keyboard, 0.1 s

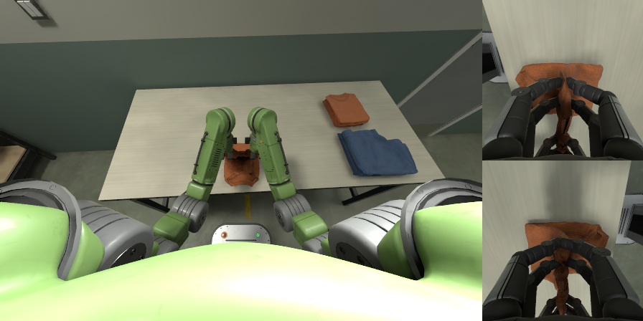R 68 652 372, 0 100 10, 0 10 -100, 0, tips 18 -7 144, 18 2 140, -18 10 144, -18 -9 143. L -66 653 372, 0 99 10, 0 -10 99, 0, tips 18 10 144, 18 -6 142, -18 -8 143, -18 9 143. Base. Head 0 63. Camera 783, 0 89 45, 100 0 0

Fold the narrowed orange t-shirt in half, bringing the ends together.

R> d1 f7 s6 i2 L> d1 f7 s7 i2
